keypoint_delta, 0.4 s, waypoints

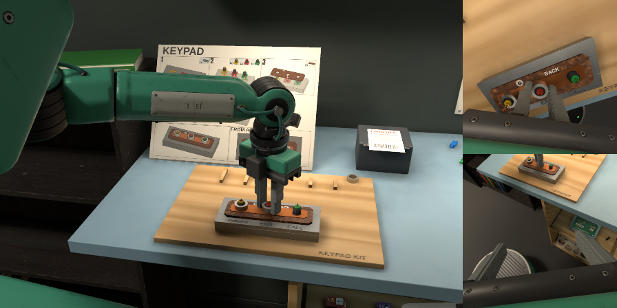R 222 339 322, -37 68 63, 88 4 48, 110. L 56 464 676, 0 100 0, 71 0 -71, 24. Camera 523, -2 46 89, 100 3 0

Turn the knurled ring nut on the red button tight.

R500500500500500500500499500 L500499500467501510534501488
